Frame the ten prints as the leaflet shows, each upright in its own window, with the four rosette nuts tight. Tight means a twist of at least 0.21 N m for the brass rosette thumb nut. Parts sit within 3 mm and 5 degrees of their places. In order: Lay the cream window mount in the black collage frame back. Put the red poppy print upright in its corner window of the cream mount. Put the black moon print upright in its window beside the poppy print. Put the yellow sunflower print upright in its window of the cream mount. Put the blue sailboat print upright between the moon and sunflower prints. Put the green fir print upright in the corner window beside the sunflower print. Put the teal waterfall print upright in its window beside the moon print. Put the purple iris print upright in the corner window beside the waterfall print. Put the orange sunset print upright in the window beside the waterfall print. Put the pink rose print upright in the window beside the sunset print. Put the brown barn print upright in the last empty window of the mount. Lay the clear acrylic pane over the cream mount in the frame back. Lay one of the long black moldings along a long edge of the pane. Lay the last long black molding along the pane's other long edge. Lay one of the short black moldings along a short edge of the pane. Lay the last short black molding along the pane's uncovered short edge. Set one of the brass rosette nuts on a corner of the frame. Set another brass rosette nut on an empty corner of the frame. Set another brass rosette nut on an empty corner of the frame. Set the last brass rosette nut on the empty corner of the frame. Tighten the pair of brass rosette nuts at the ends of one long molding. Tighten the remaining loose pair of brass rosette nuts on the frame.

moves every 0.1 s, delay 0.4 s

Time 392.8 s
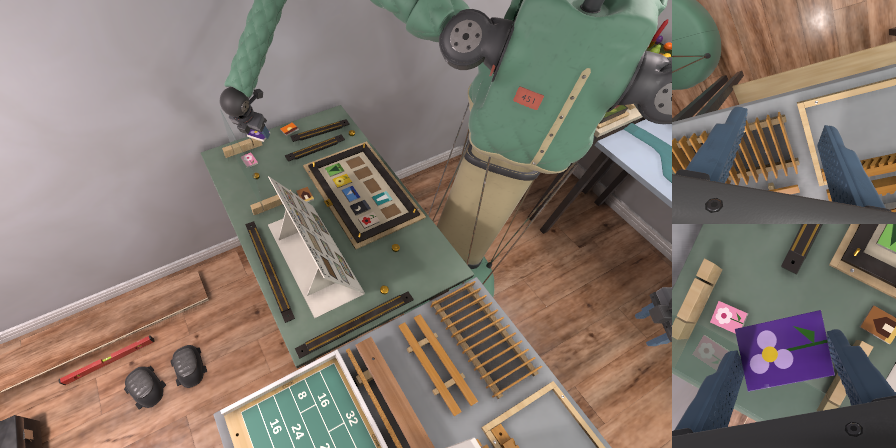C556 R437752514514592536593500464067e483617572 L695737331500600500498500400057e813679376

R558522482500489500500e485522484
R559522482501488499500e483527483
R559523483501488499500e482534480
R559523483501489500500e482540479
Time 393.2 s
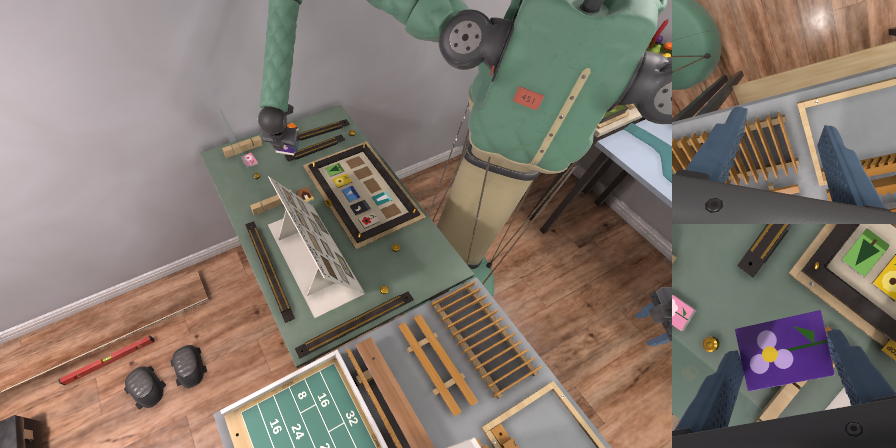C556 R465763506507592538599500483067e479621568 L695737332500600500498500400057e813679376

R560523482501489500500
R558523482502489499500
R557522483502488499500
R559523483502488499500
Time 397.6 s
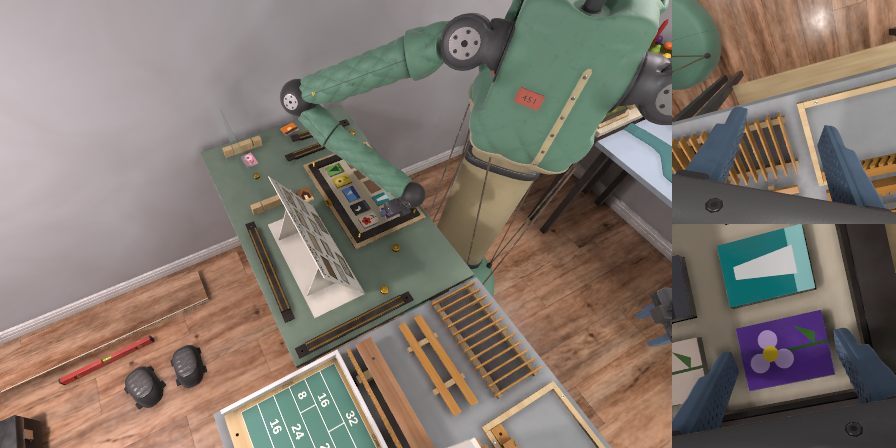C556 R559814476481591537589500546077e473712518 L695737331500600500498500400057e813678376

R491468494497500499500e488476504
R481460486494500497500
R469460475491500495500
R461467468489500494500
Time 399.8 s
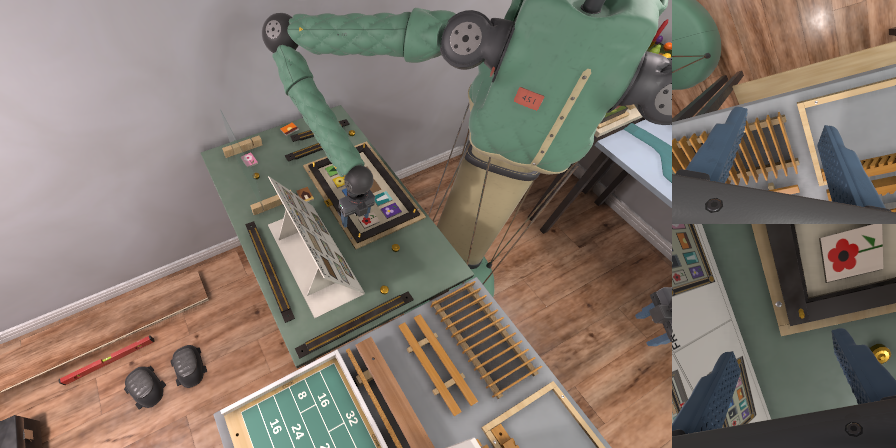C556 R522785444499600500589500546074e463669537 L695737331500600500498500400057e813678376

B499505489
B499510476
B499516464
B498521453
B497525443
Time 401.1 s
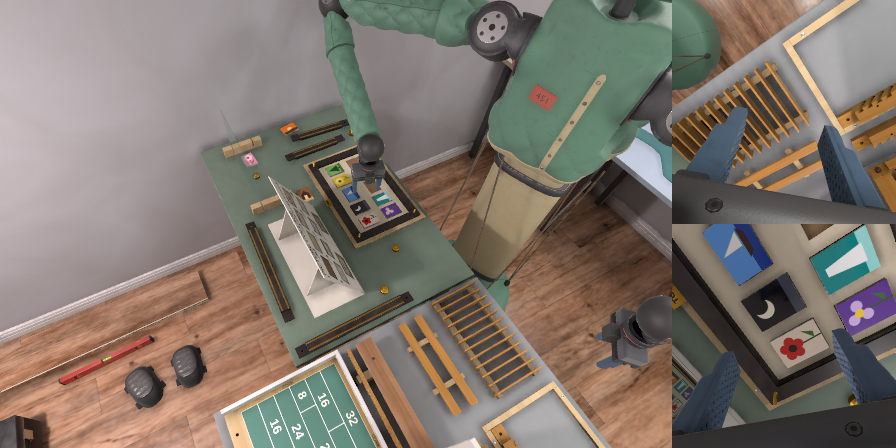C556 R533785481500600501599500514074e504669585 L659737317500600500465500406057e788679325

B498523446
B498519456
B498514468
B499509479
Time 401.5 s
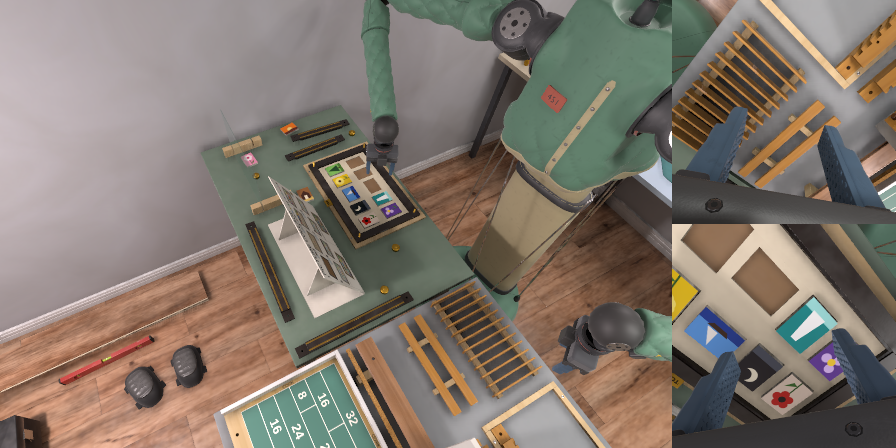C556 R547785502500600501600500493074e542669609 L635737314500600500446500416057e762679293

R501499502499500500500
hold
hold
hold
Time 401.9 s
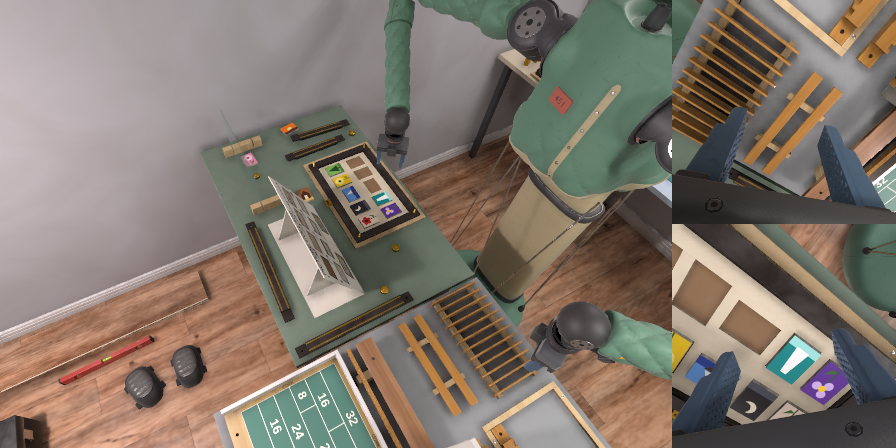C556 R557785511500600501598500481074e567669620 L622737315500600500436501423057e743679278

R501499500
hold
hold
hold
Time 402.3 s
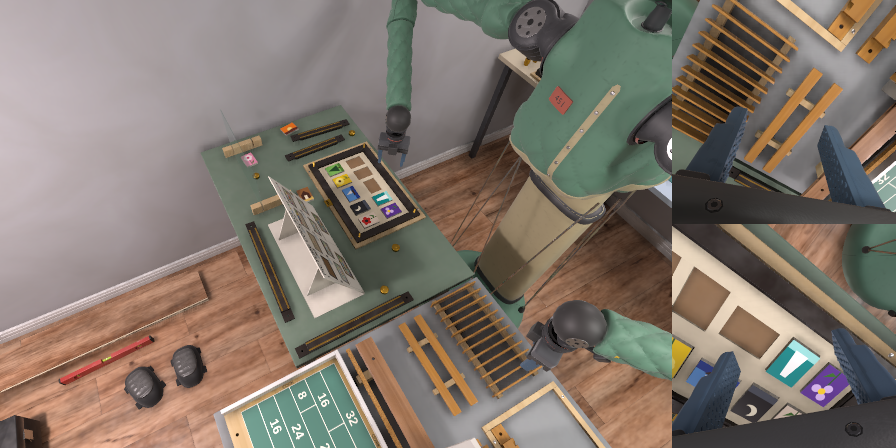C556 R557785512500600500598500480074e570669622 L621737316500600500436500423057e741678276

hold
hold
R490499509500507501518
R477499519501515501500
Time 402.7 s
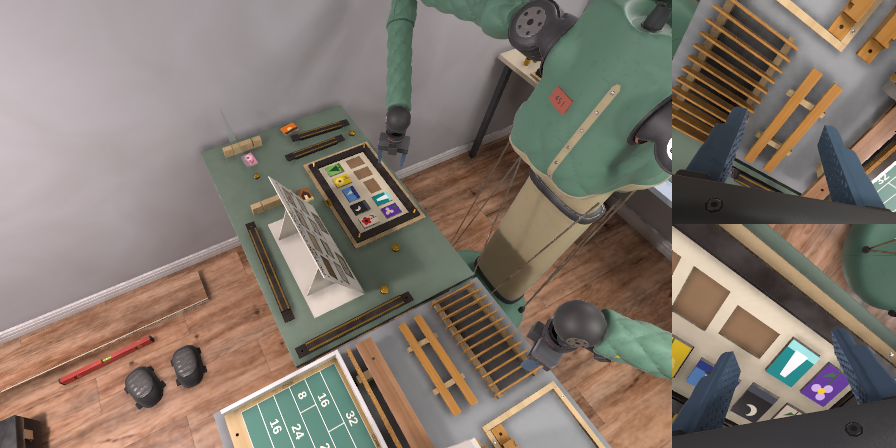C556 R557785512500600500598500480074e570669622 L621737316500600500436500423057e741678276

R464500529502523501500
R456501535502529502500
R451501538501532503500
R452501538501531503500
R451501538501531503500
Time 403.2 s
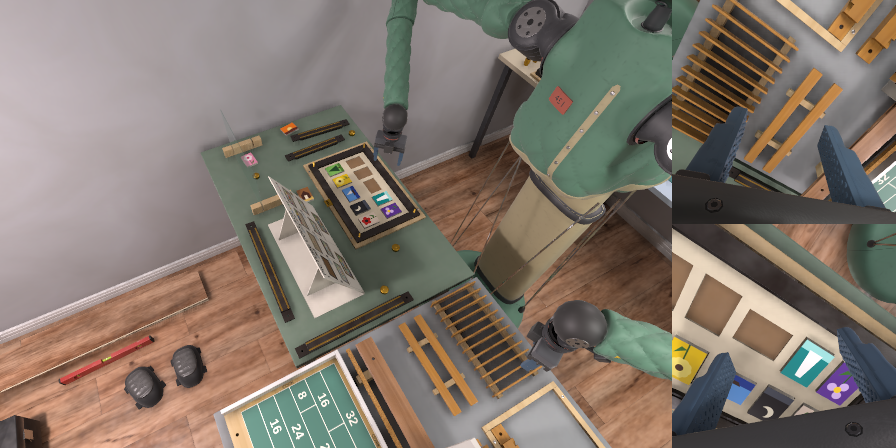C556 R551785517499600501594501467092e572665623 L621737316500600500436500423057e741678276

R450502539502532503500
R452504538501532504500
R451505538501532505500
R451506538501531505500
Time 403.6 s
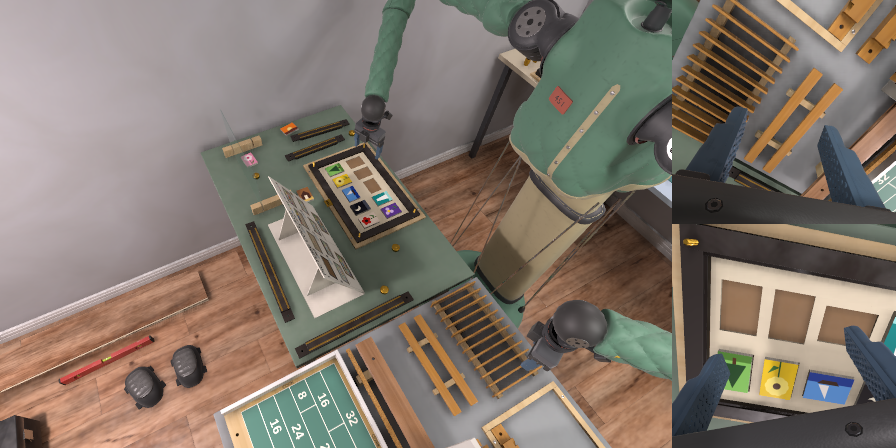C556 R532786531497600503574505433092e574660625 L621737316500600500436500423057e741678276

R453506536501530504500
R452507537500531505500
R452509538500531506500
R452510538500531506500
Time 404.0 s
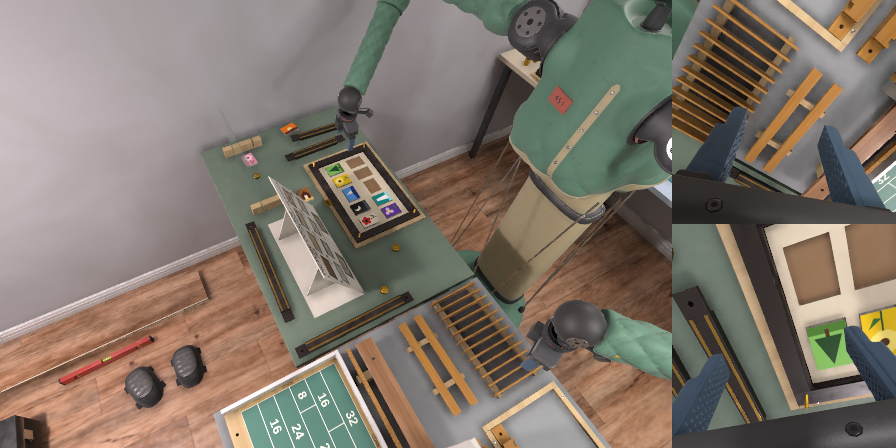C556 R511788547494600507534509406092e574659626 L621737316500600500436500423057e741678276

R452511537500531506500
R453511536500530506500e484519486
R453512535500530506500
R454511535500529507500
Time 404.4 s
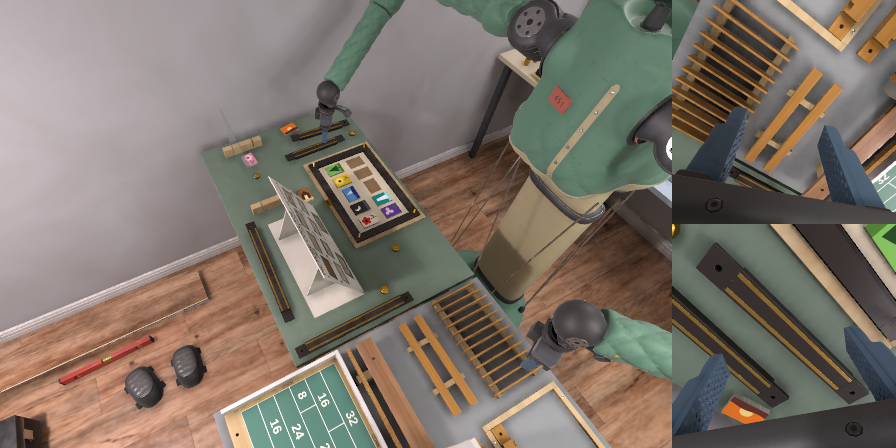C556 R490792563492599510489509401092e572662624 L621737316500600500436500423057e741678276

R459512533499527506500
R467509527499522505500
R477506517500515504500
R489501508501507503500
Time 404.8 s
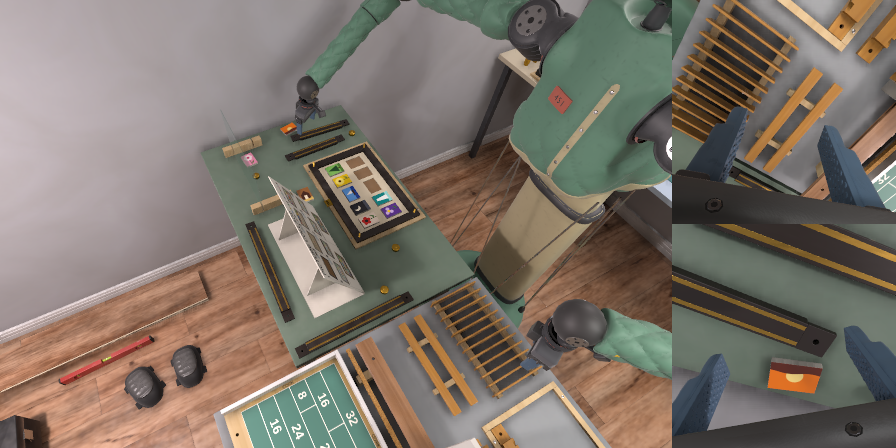C556 R469797579490599514446506416092e566670619 L621737316500600500436500423057e741678276

hold
R501497500
hold
hold
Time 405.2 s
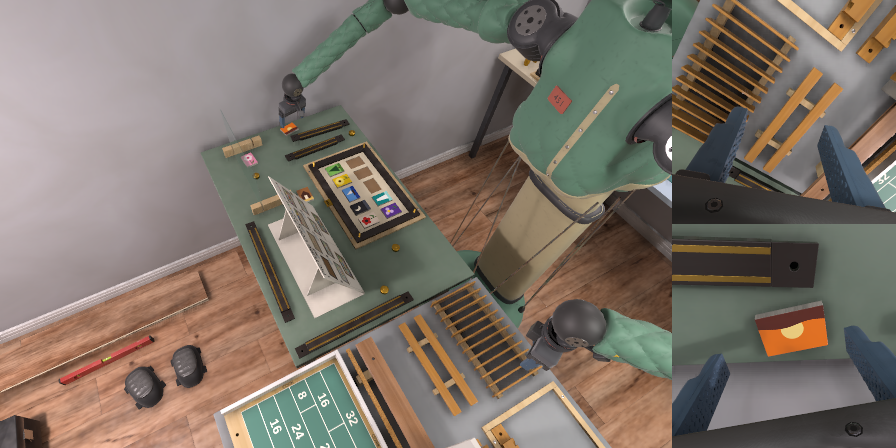C556 R454802590489598516421501438092e561678613 L621737316500600500436500423057e741678276

hold
hold
R501497500
hold
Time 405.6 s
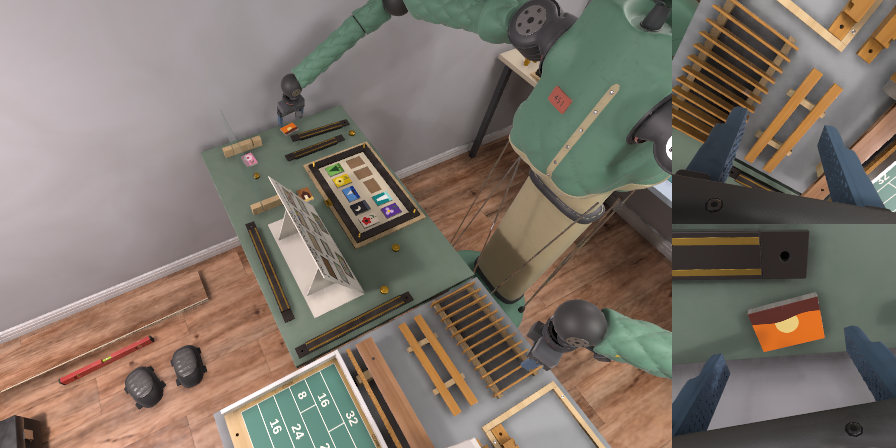C556 R453802591487598517420500439092e561678613 L621737316500600500436500423057e741678276

hold
hold
R499509501500499500500
R497520502500498500500
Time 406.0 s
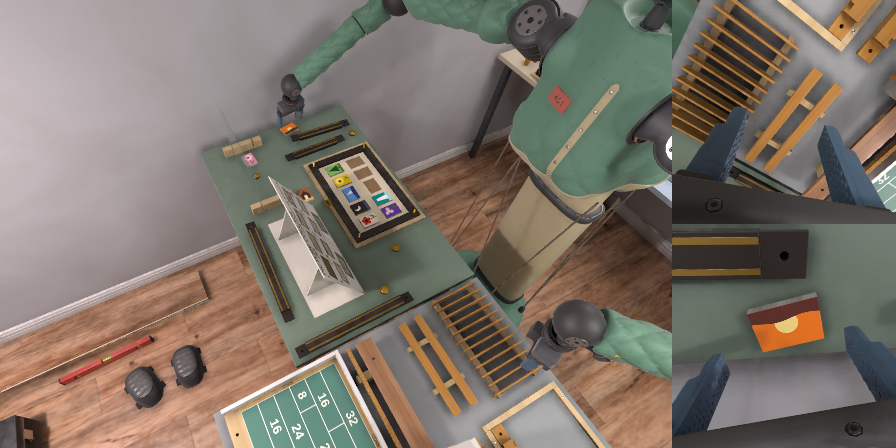C556 R453802591488598517420500439092e561678613 L621737316500600500436500423057e741678276

R496526502500498500500
R496523503500498500500
R498518502
R500511502500500501471
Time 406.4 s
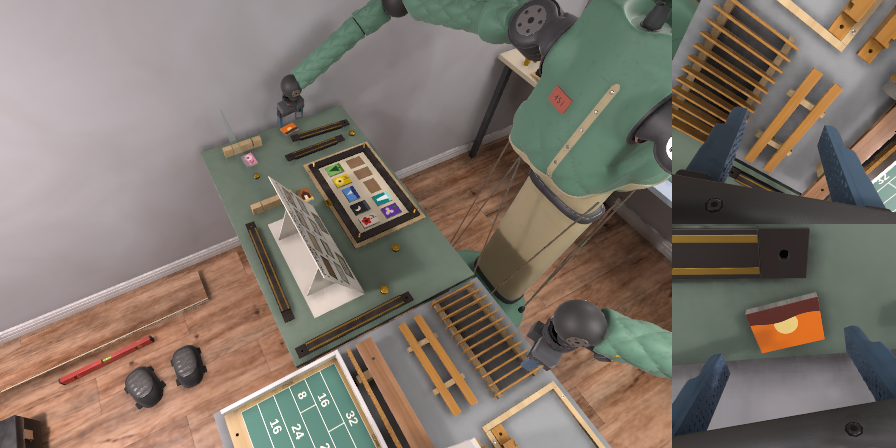C556 R452805591487598517421500439092e560679612 L621737316500600500436500423057e741678276

R501503501500500501500e493505493
hold
hold
hold
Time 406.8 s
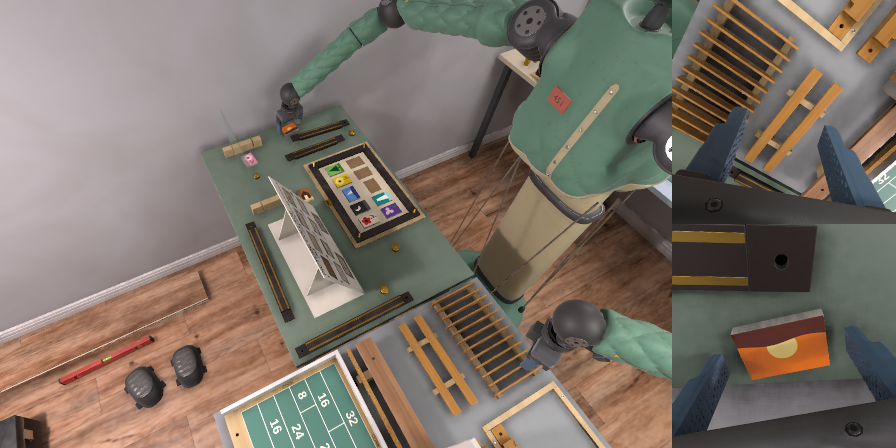C556 R450815592487598516422500437092e558687608 L620737316500600500436500423057e741678276

R501498499
R501498499500500500495
hold
hold
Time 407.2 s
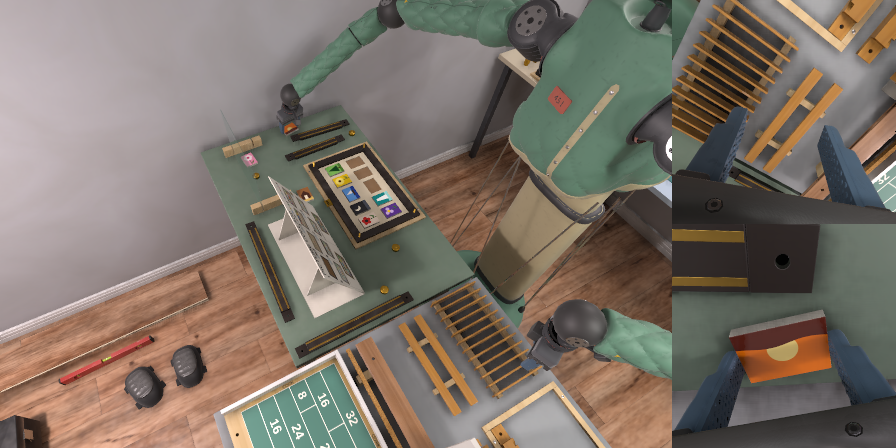C556 R450816592487598516422500437067e557687607 L621737316500600500436500423057e741678276

hold
hold
R502497500
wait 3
R502489499
R505480496500499500500
R517475485500493499500
R531477472499487498500
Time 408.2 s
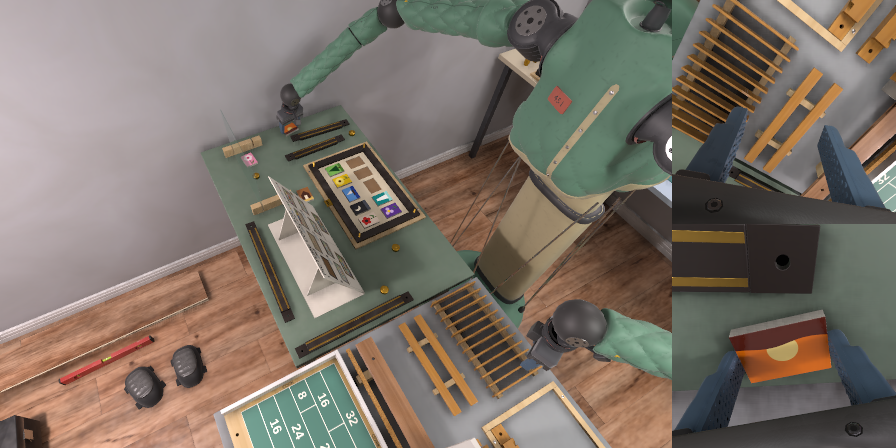C556 R450816592487598516422500437067e557686607 L621737316500600500436500423057e741678276

R541482463499483497500
R546486459498481497500
R547490458498481497500
R547490457498480497500
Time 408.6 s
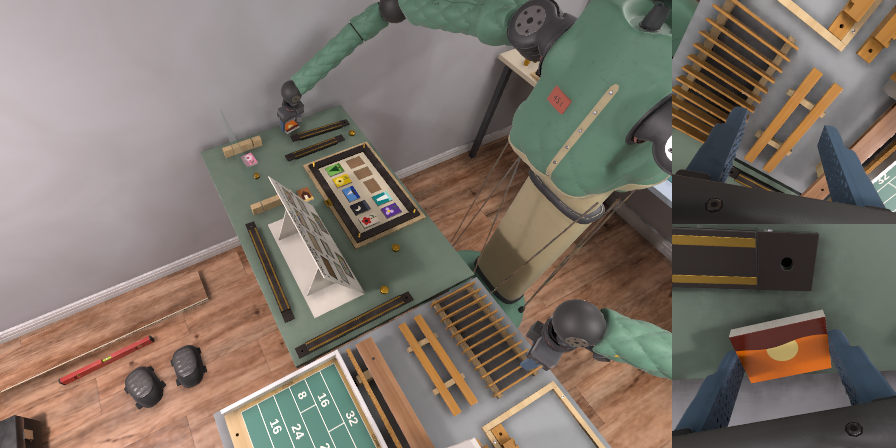C556 R453810590487598515425500434067e559682611 L621737316500600500436500423057e741678276

R546492458498480497500
R547493458498480497500
R547493458498481498500
R547494457498481498500
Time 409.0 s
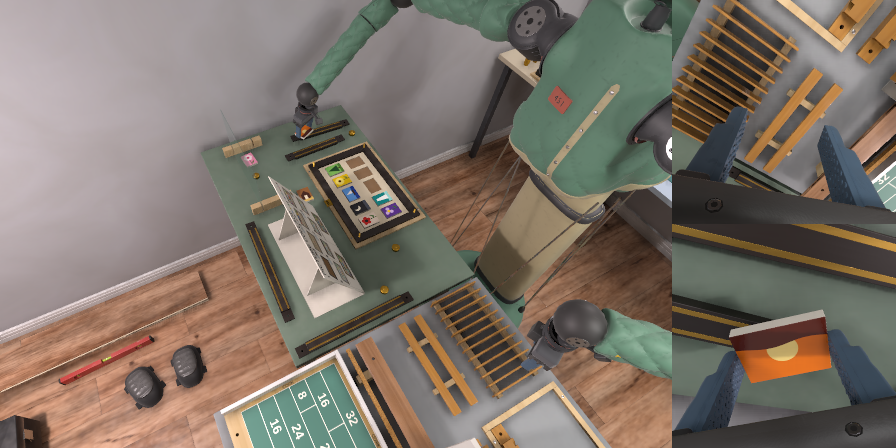C556 R473803571487599510448501415067e567671619 L621737316500600500436500423057e741678276

R547496457498480499500
R546497458498480499500
R547498458498480499500
R547499458498480500500e496507496
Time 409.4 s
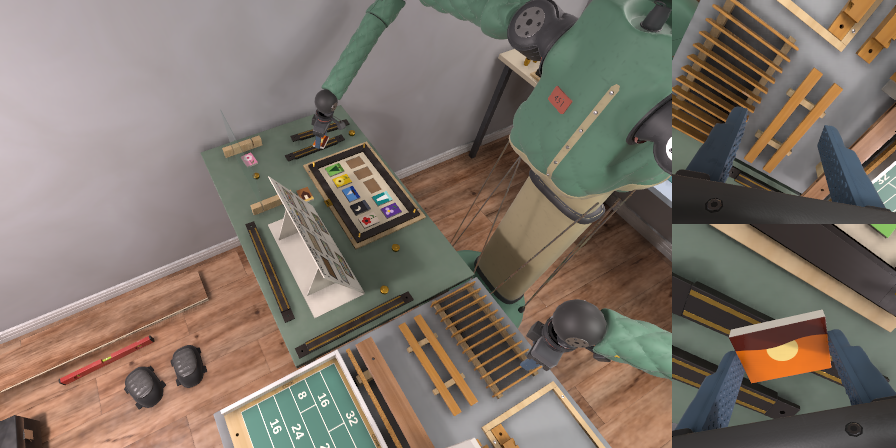C556 R490801556488599504471501404067e569668621 L621737316500600500436500423057e741678276

R547501458498480500500e494510494
R547501458498481500500e493514492
R547502458498481500500
R545504459498481501500
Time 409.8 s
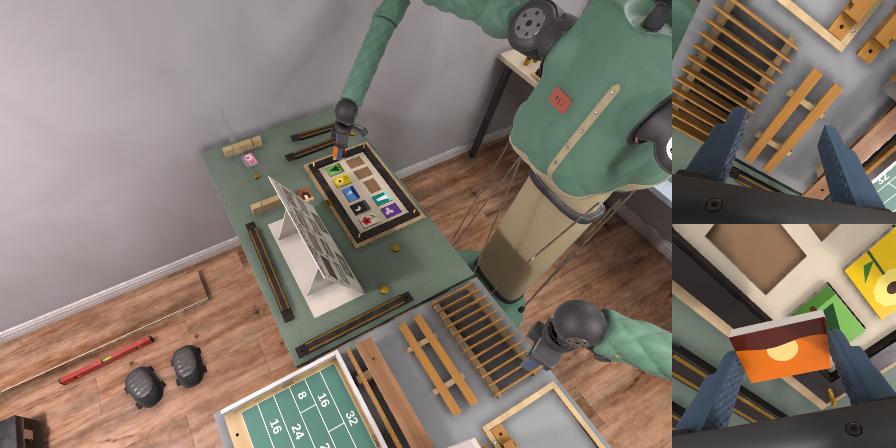C556 R510800538489599499500499400067e570668622 L621737316500600500436500423057e741678276

R540511464498483501500
R532518472498487501500
R518520485499492500500
R507517495
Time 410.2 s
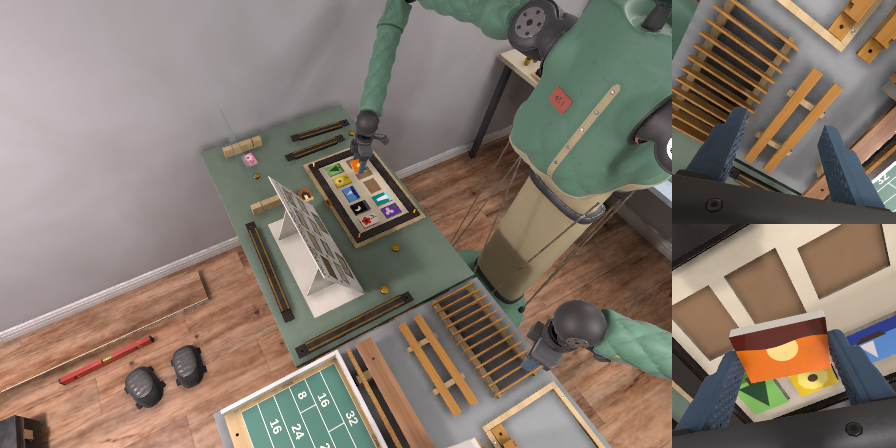C556 R529801520490599493528496404067e569672620 L621737316500600500436500423057e741678276

R501510500
hold
hold
hold
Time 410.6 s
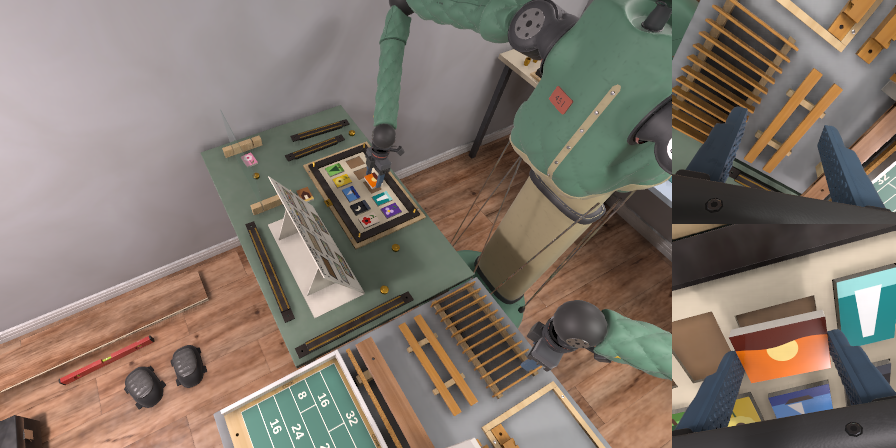C556 R542808508490599489546495412067e566681616 L621737315500600500436500423057e741678276

hold
hold
hold
R500500501
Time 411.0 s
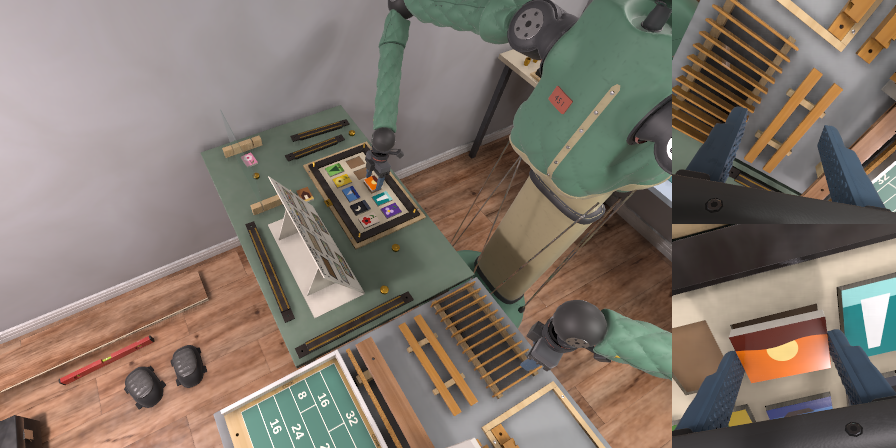C556 R542811508491599489547494412067e566683615 L621737316500600500436500423057e741678276

hold
R501499501
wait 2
R501503500
R501507500
R499505501
R497500502
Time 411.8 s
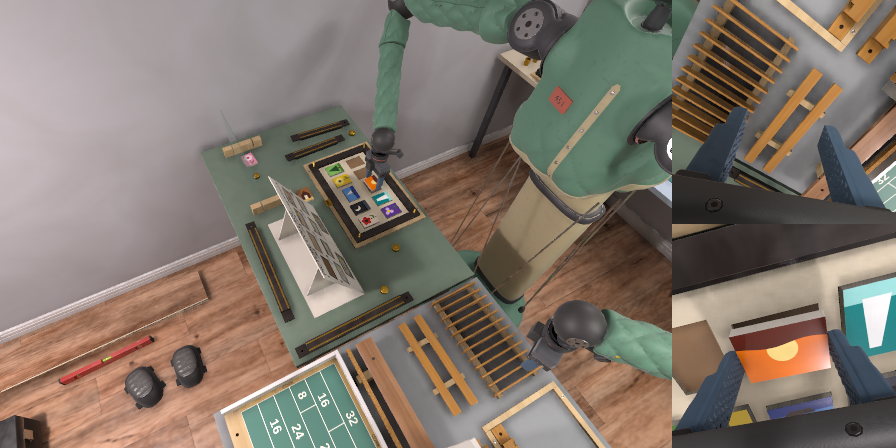C556 R542811509491599489547495412067e566683616 L621737316500600500436500423057e741678276

R498500501501500505500
R501502500502500509500
R503502499501500507500
R503500500
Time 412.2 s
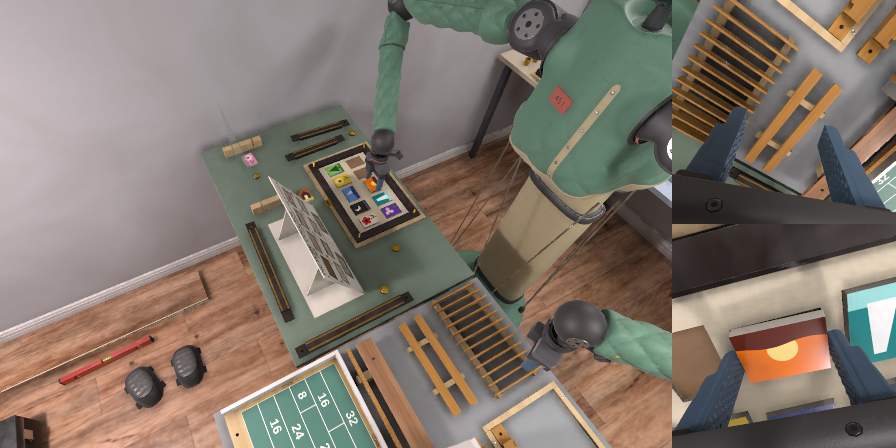C556 R542813509491599489547495412067e566684615 L621737316500600500436500423057e741678276

R502499500
hold
hold
hold
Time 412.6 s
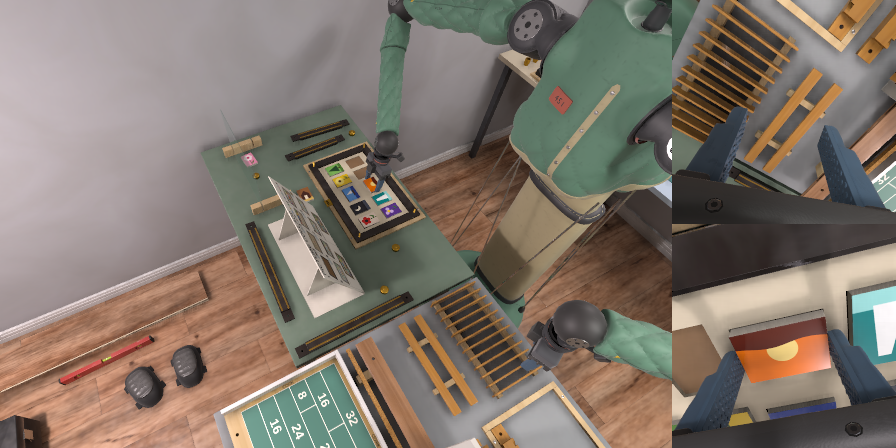C556 R542814509482598490547500412067e567686615 L621737316500600500436500423057e741678276

R501499501500500500510
R501499501500500500507
hold
R501499500
R501494500
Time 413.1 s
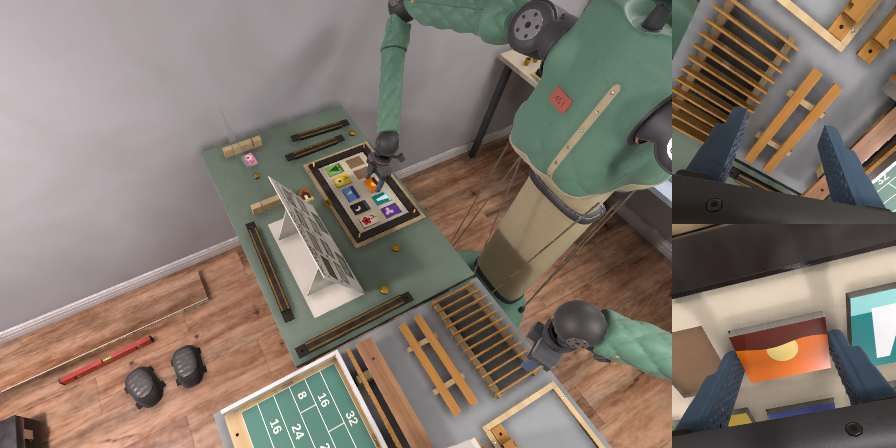C556 R542814509483598490547500412067e567686615 L621737316500600500436500423057e741678276

R501486500
R493477503
R479470507
R463471512
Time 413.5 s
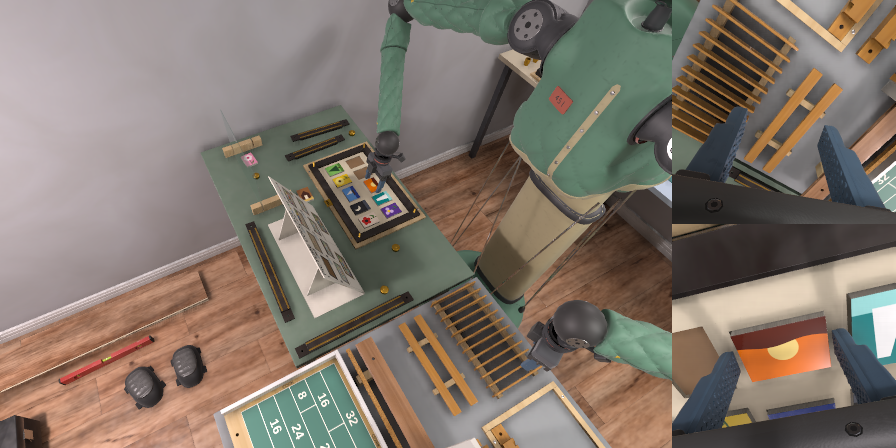C556 R542814509483598490547500412074e567686615 L621737316500600500436500423057e741678276

R450480515
R442489517500499500500
R438492518e491495495
R439493519e490497494
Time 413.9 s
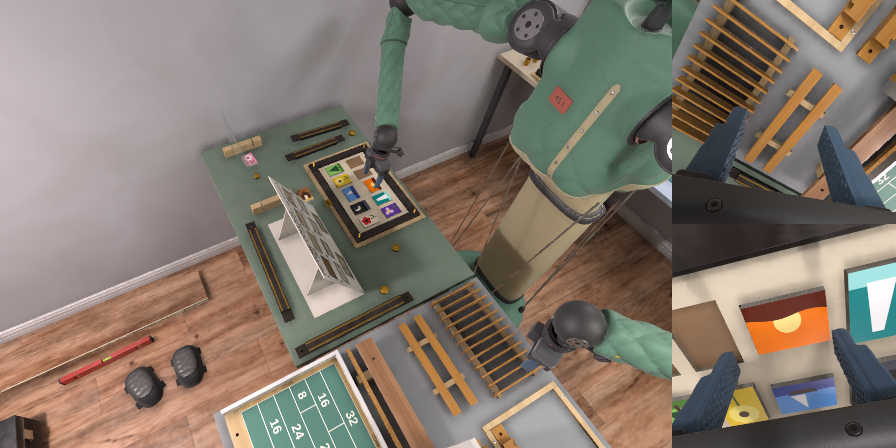C556 R538806510483598490547500412074e567680617 L621737316500600500436500423057e741678276

R439493519500499501500
R441494518
R440494518
R440495518
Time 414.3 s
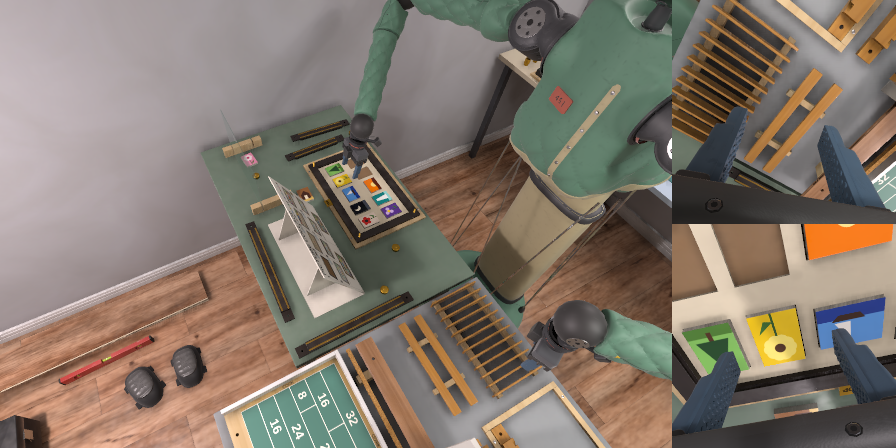C556 R515800516483598490548499412074e566675617 L621737316500600500436500423057e741678276

R439496518
R441498517500499501500
R439500518
R440500518e479517475
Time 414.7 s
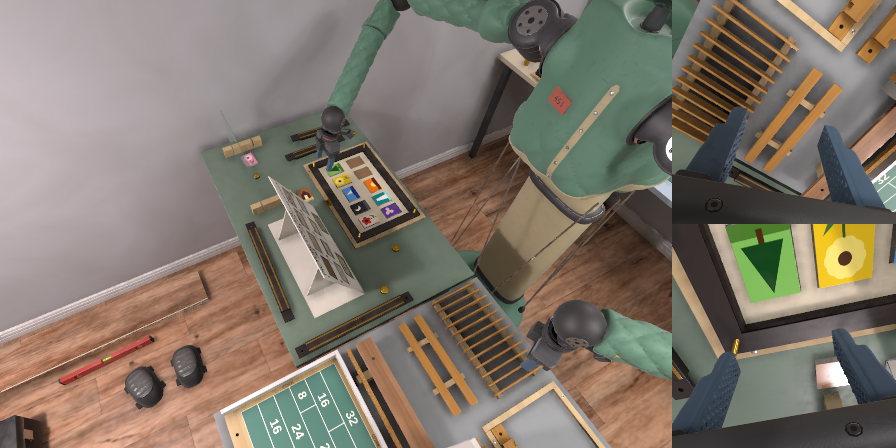C556 R485798525483598490549499413074e561676613 L621737316500600500436500423057e741678276

R441501518e476518471
R440502518501499501500e475520467
R440503518
R442503517
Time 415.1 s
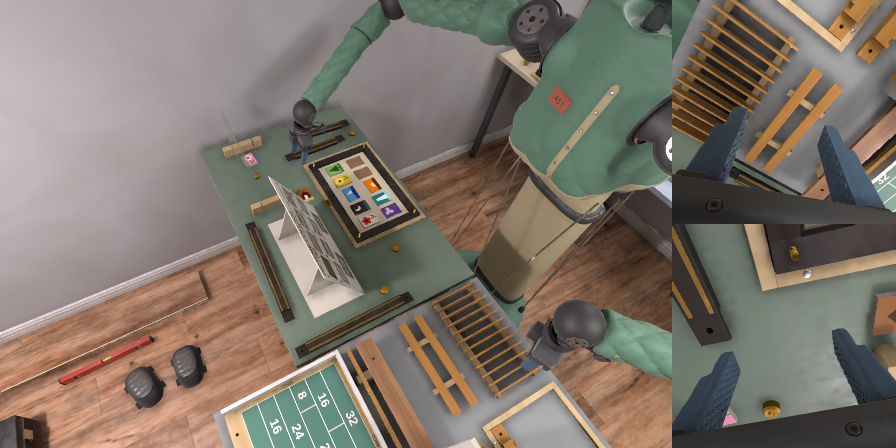C556 R462798531483598489550499413074e556681608 L621737316500600500436500423057e741678276

R443504517
R453505514
R466505510501499501500
R481503506
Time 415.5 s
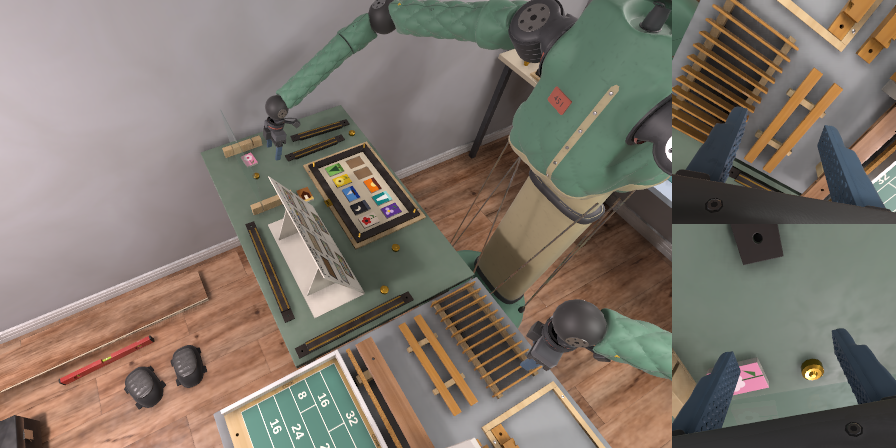C556 R436799539483598489551499414074e547688596 L621737316500600500436500423057e741678276

R494500503
hold
hold
hold
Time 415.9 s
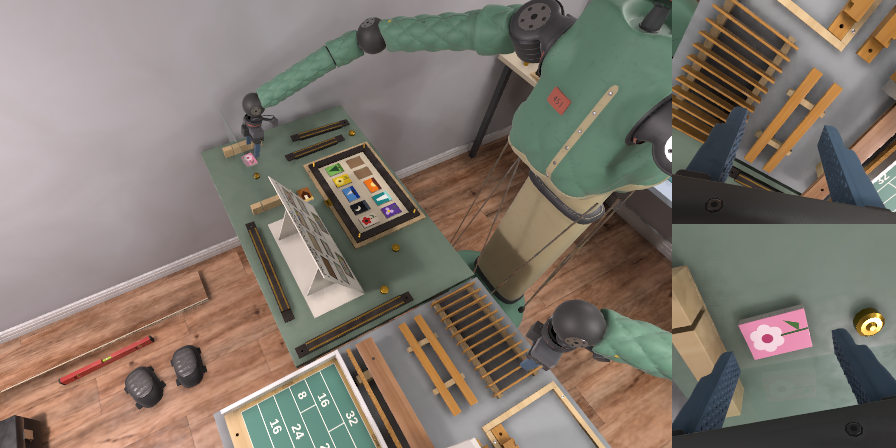C556 R415802545483598489551499414074e538696580 L620737316500600500436500423057e741678276

hold
hold
R501498498
hold
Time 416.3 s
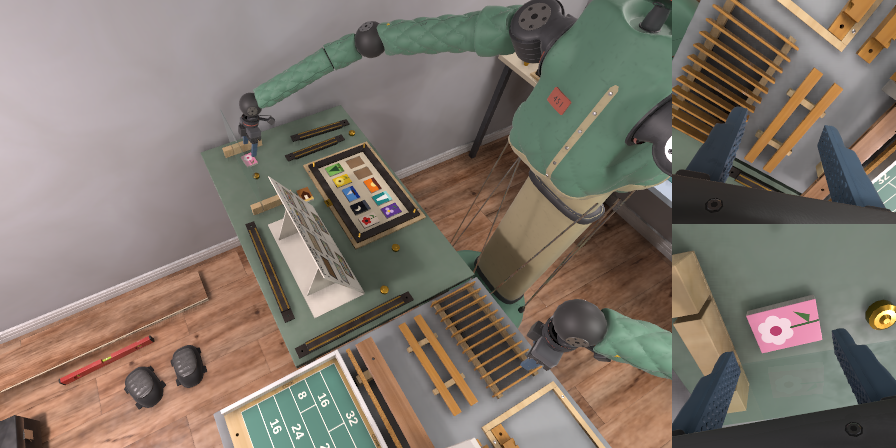C556 R413802546482598490551500414074e537697578 L621737316500600500436500423057e741677276

hold
hold
R500509498
R497520497500499500500
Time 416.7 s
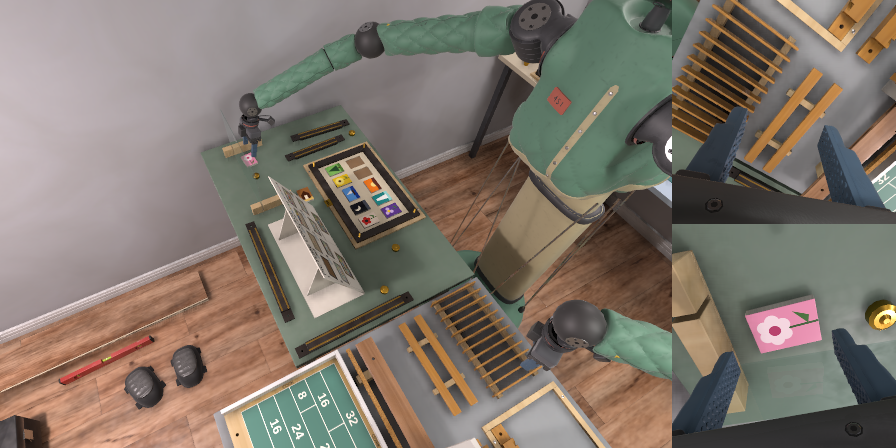C556 R413802545482598490551500414074e537697578 L621737316500600500436500423057e741678276

R496525496500498500500
R496523497500498500500
R498518497
R499512498500500501489
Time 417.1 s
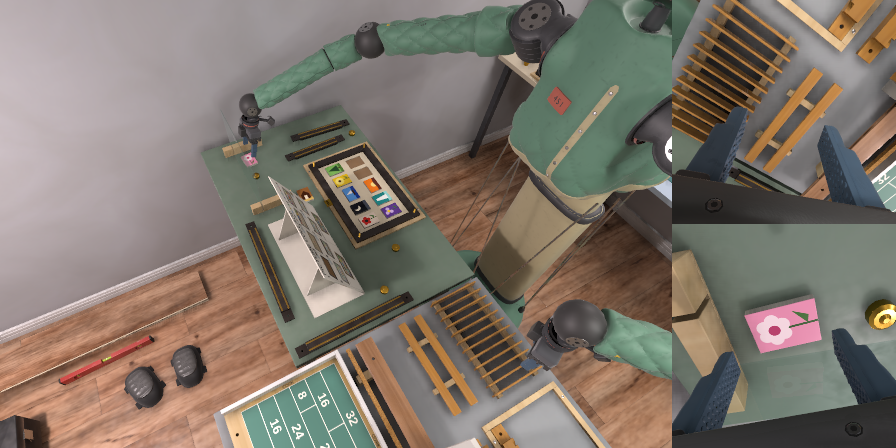C556 R413804545482598490551500414074e536698576 L621737316500600500436500423057e741678276

R501504500
hold
hold
R501497500
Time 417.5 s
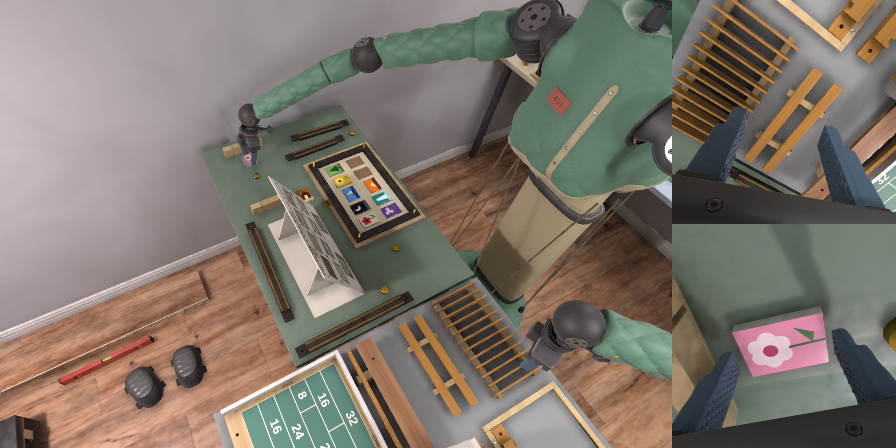C556 R411814544483598489553500416074e534705566 L620737316500600500436500423057e741678276

hold
R501497499500500500495
hold
hold
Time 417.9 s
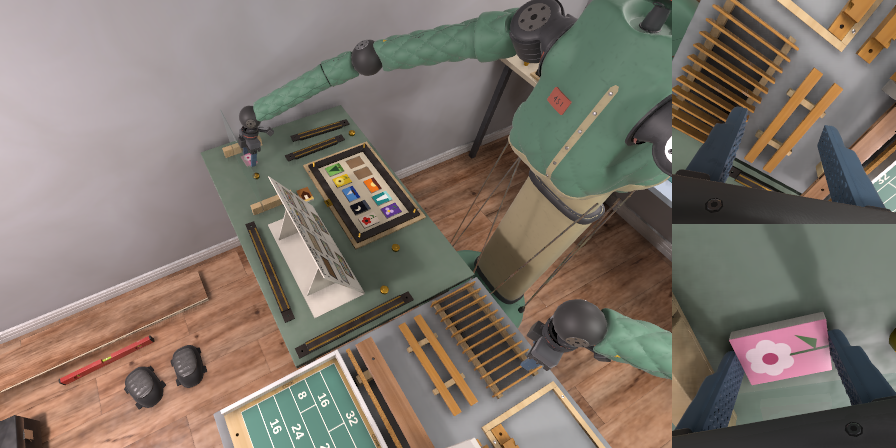C556 R411816544482598489553500415067e534706565 L621737316500600500436500423057e741677276

hold
hold
R502497501
R502497501e494500488
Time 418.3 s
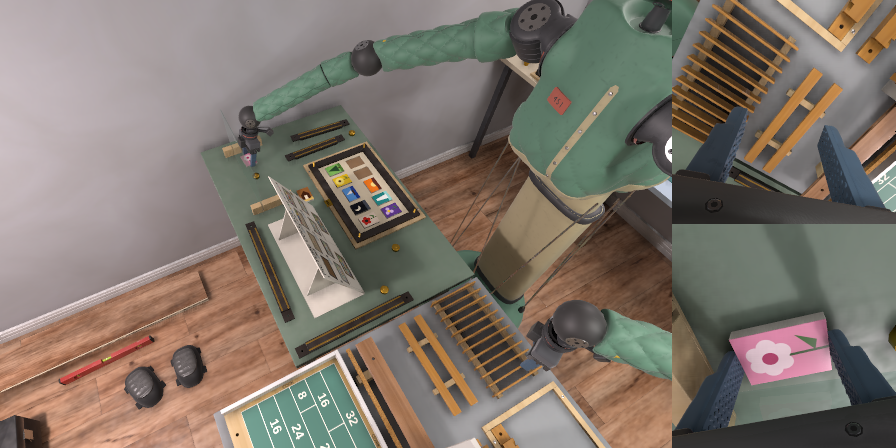C556 R410816543482598489553500415067e534706565 L621737316500600500436500423057e741678276

hold
R502497500
hold
hold
R502489500
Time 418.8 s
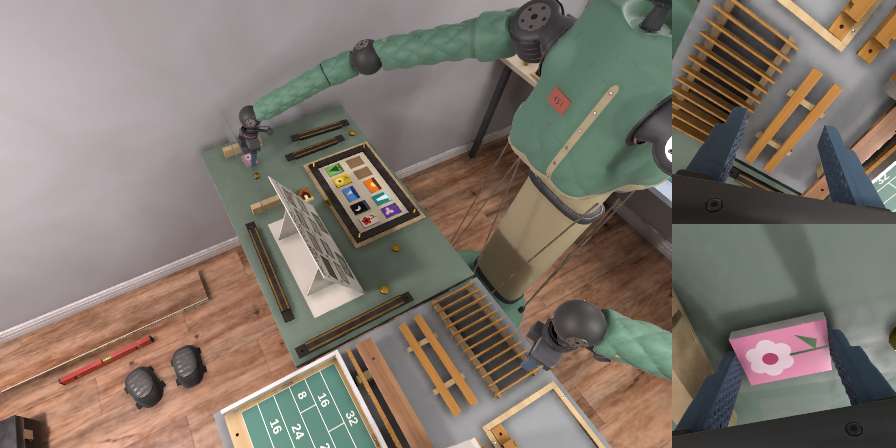C556 R411816544482598489553500415067e534705565 L621737316500600500436500423057e741677276

R502478500
R501460501
R502446500
R501436500
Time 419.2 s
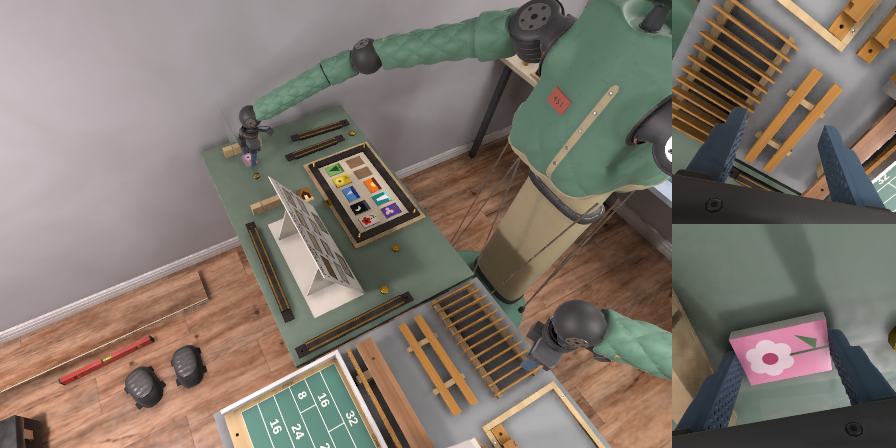C556 R411815544482598489553500415067e533705565 L621737316500600500436500423057e741677276

R502434499e499472518
R501433499e498471515
R501435499e499474512
R504435499500499500500e501476513
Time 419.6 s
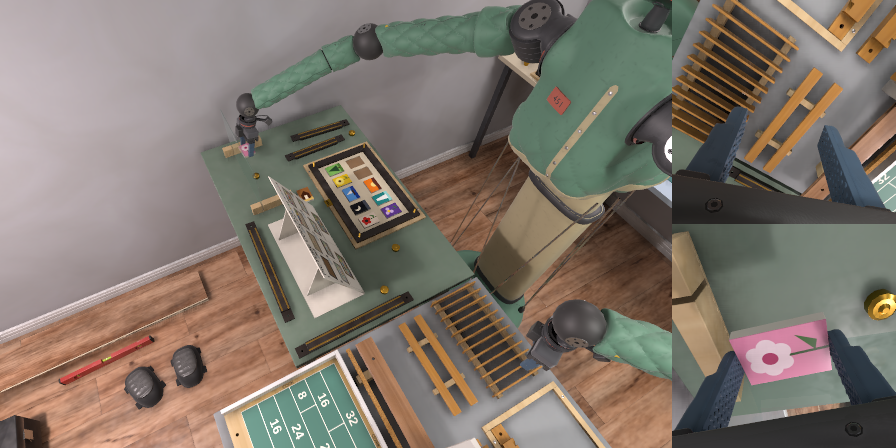C556 R411798544482598489553500415067e535697575 L621737316500600500436500423057e741677276

R511440498500497500500e504479515
R531463496501490499500e512483522
R551487492502482499500e520487528
R562507491503478499500e524490529
